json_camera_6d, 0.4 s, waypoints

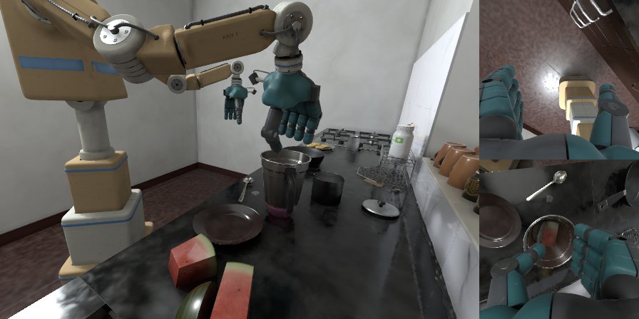R 127 -59 582, 11 78 61, 70 -50 51, 54, tips 0 -41 180, 43 38 184, 14 38 184, -14 38 184, -43 38 184. L -21 -241 1235, -3 95 31, 21 31 -93, 156, tips 0 97 180, 43 -93 183, 14 -93 183, -14 -93 183, -43 -93 183. Camera 1201, 3 -95 -31
{"right": {"position": [0.127, -0.059, 0.582], "rotation": [-0.706, -0.370, 0.604, 0.700, -0.497, 0.513], "gripper": 0.054, "thumb": [0.000, -0.041, 0.180], "index": [0.043, 0.038, 0.184], "middle": [0.014, 0.038, 0.184], "ring": [-0.014, 0.038, 0.184], "little": [-0.043, 0.038, 0.184]}, "left": {"position": [-0.021, -0.241, 1.235], "rotation": [0.976, -0.039, 0.213, 0.214, 0.307, -0.927], "gripper": 0.156, "thumb": [0.000, 0.097, 0.180], "index": [0.043, -0.093, 0.183], "middle": [0.014, -0.093, 0.183], "ring": [-0.014, -0.093, 0.183], "little": [-0.043, -0.093, 0.183]}}

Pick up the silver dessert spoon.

{"right": {"position": [0.116, -0.098, 0.612], "rotation": [-0.863, -0.291, 0.414, 0.505, -0.543, 0.671], "gripper": 0.054, "thumb": [0.000, -0.041, 0.180], "index": [0.043, 0.039, 0.184], "middle": [0.014, 0.039, 0.184], "ring": [-0.014, 0.039, 0.184], "little": [-0.043, 0.039, 0.184]}, "left": {"position": [-0.022, -0.241, 1.235], "rotation": [0.976, -0.040, 0.213, 0.215, 0.306, -0.928], "gripper": 0.156, "thumb": [0.000, 0.097, 0.180], "index": [0.043, -0.093, 0.183], "middle": [0.014, -0.093, 0.183], "ring": [-0.014, -0.093, 0.183], "little": [-0.043, -0.093, 0.183]}}
